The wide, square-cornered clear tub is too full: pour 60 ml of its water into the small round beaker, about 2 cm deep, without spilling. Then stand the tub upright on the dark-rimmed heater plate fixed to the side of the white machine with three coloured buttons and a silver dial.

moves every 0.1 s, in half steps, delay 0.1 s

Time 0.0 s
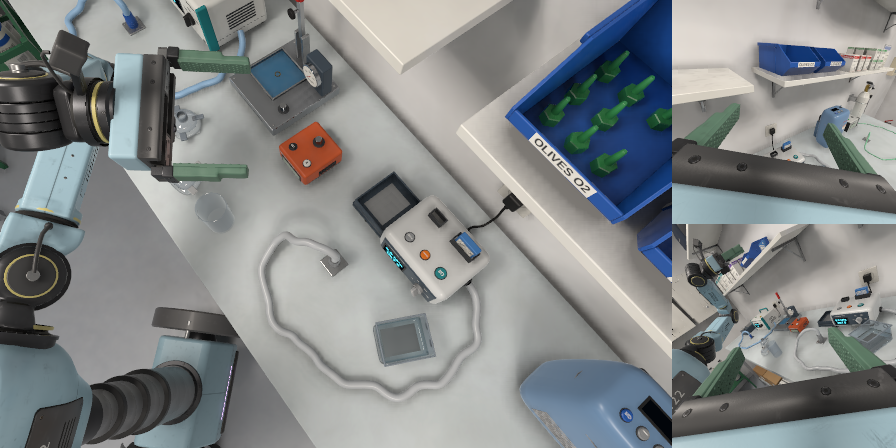C572 R479649195509507599595530489110e425692109 L479595312600508503502515401110e402645356

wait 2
L502496501497500497500
L506490500494500493500
L512486503491500490500
L514480503486500488500
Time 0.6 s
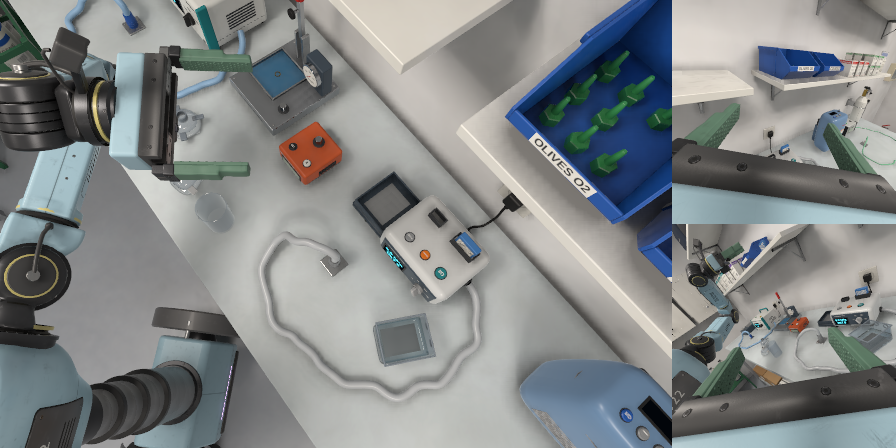C572 R479649195509507599595530489110e425692110 L481593312600503503503511401110e403645356

L518474503481500482500
L520468504479502477500
L521464502478504474500
L523460503474506473500e517512496
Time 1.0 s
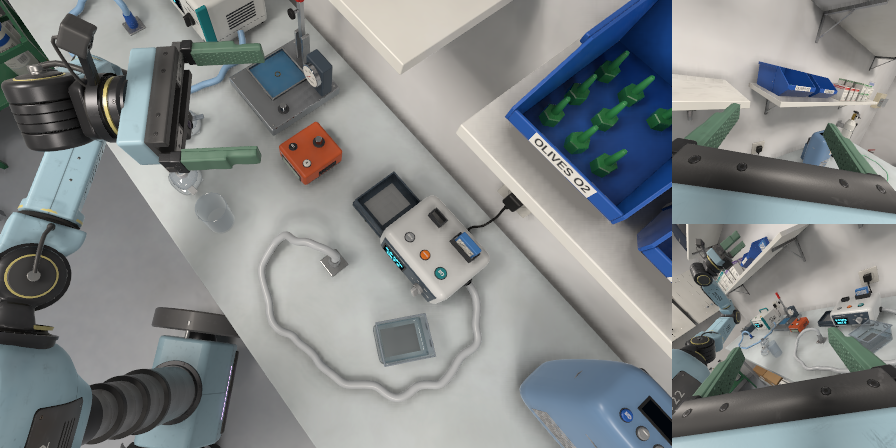C572 R479649195509507599595530489110e425692110 L485587312599488502502495400110e405647356

L522456500473508470500e519516495
L519452497473510465500e524520494
L518454492474514464500e525520493
L517454485474520462500e527520496
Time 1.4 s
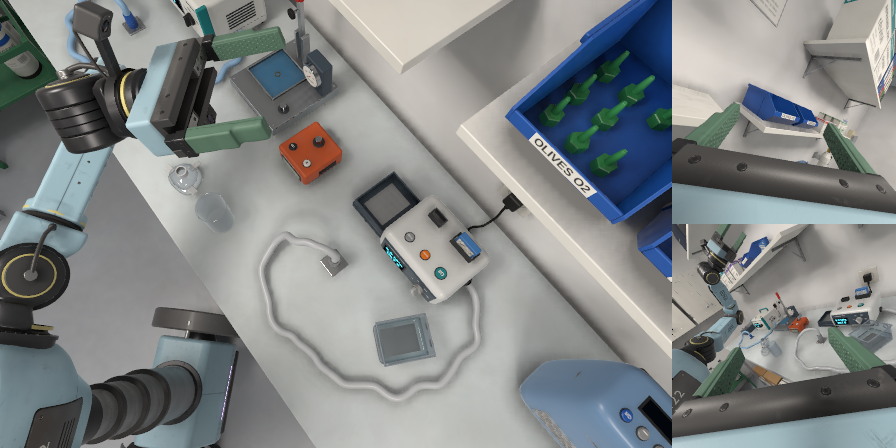C572 R479649195509507599595530489110e425692110 L489578312595468500493478403110e408649355

L515458478478524463500e528522494
L511462468480528464500e532520491
L508470458484532464500e530520490
L505478444492538467500e533522487
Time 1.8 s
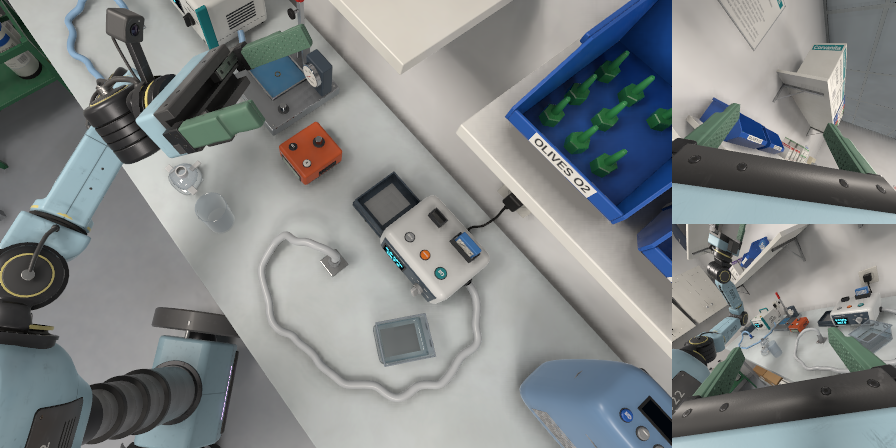C572 R479649195509507599595530489110e425692110 L492569305579440489464468412110e416654353

L503492432499542471500e534522486
L504504420503546477500e534520486
L505522407509550484500e535520484
L506538395517550490500e535520482
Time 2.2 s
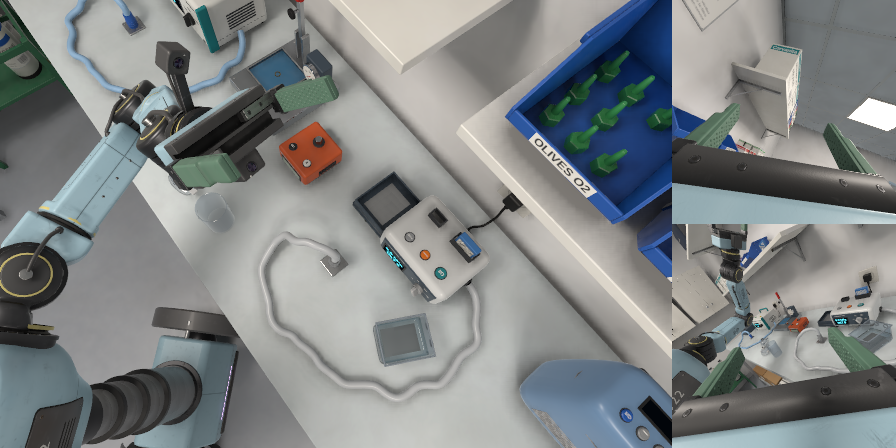C572 R479649195509507599595530489110e425692110 L493570288560429464432478430110e423659350

L507558385524550499500e536518480
L512580380531550508500
L514600379538548517500e535518477
L517618382542542523500e532514478
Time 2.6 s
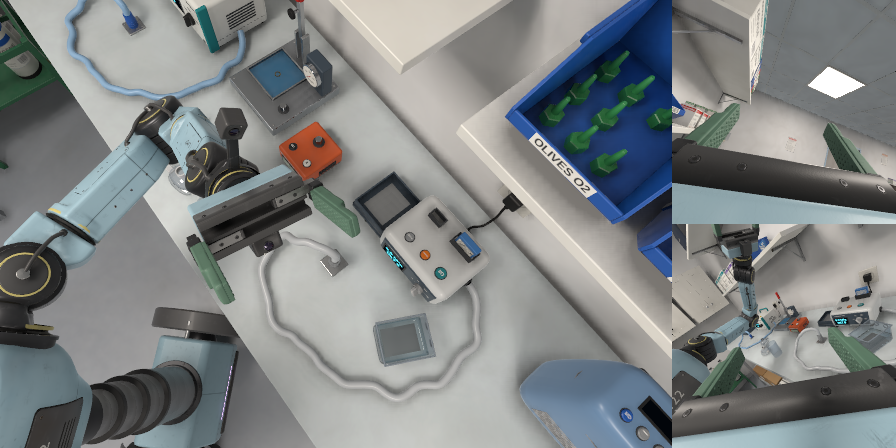C572 R479649195509507599595530489110e425692110 L494585263543442431411487456110e431663345

L523644382549536535500e537512472
L529656395553530541500e537510472
L533662412553520545500e535508473
L535668430554508548500e533508472
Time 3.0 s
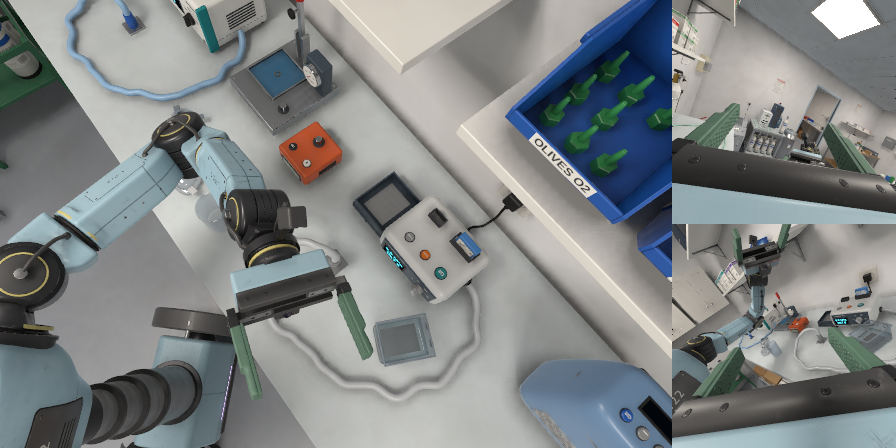C572 R479649195509507599595530489110e425692110 L500618239535484408408475469110e439666339

L535670450556498548500e530506473
L539668468555488550500e531504471
L540662486552478547500e528504473
L541650506550470542500e526504472
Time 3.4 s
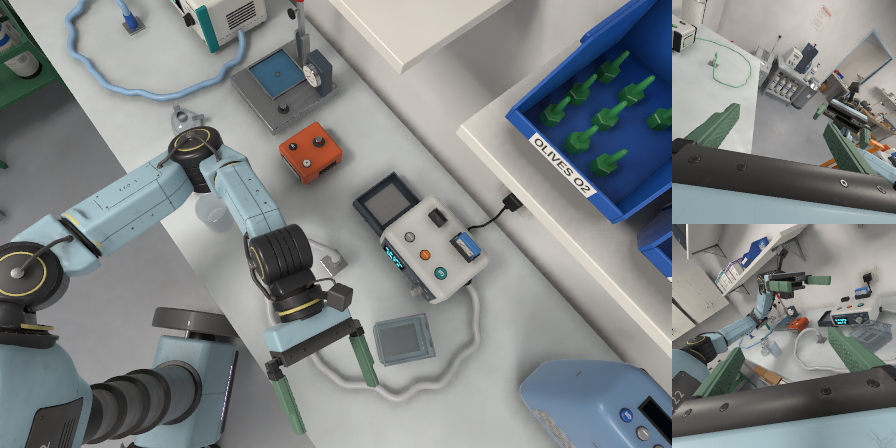C572 R479649195509507599595530489110e425692110 L508654231539534414423460450110e445668333

L541636521548464536500e527504470
L541618532546458531500e527502470
L537602541542454525500
L535584546536454519500
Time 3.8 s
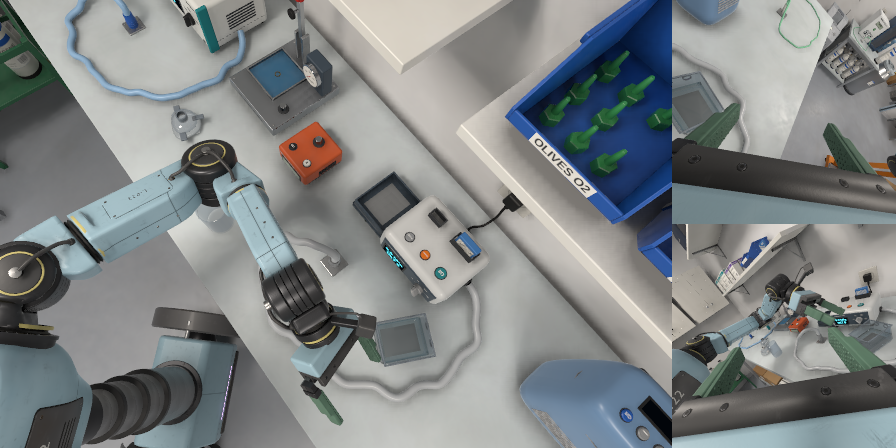C572 R479649195509507599595530489110e425692110 L516680238548568445452468419110e450668327

L534568550532452513500
L529552551529452507500
L526538547525456501500
L522528543520460497500
